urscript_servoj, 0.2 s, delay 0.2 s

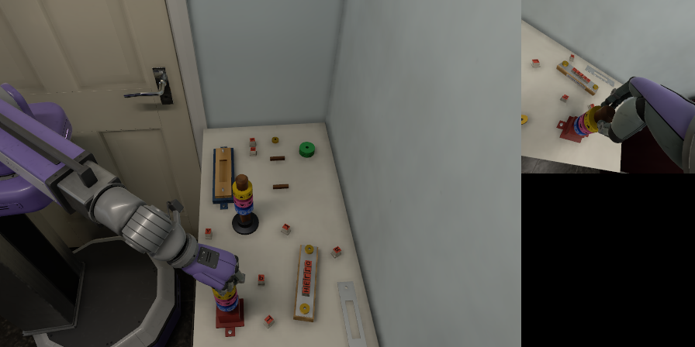R joints 44 92 62 19 -60 -32, 550 -390 207, -1 1 -100, 96 -29 -1, 24, tips 15 27 121, 25 65 123, 7 67 123, -8 31 76, -17 31 67. Torso joints 710. Base. Camera 590 -755 982, 8 63 -77, 99 -15 -2
servoj([0.7642, 1.6060, 0.062, 0.3235, -1.0538, -0.5519])
rq_move(190)
set_thumb([0.015, 0.027, 0.121])
set_index([0.025, 0.065, 0.123])
set_middle([0.007, 0.067, 0.123])
set_ring([-0.008, 0.031, 0.076])
set_little([-0.017, 0.031, 0.067])
set_torso([0.710])
set_base([0.000, 0.000, 0.0000])

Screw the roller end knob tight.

servoj([0.6308, 1.6073, 0.043, -0.2197, -0.9932, 0.3664])
rq_move(234)
set_thumb([0.021, 0.068, 0.100])
set_index([0.021, 0.043, 0.116])
set_middle([0.005, 0.043, 0.112])
set_ring([-0.008, 0.029, 0.070])
set_little([-0.015, 0.029, 0.061])
set_base([0.000, 0.000, -0.0001])
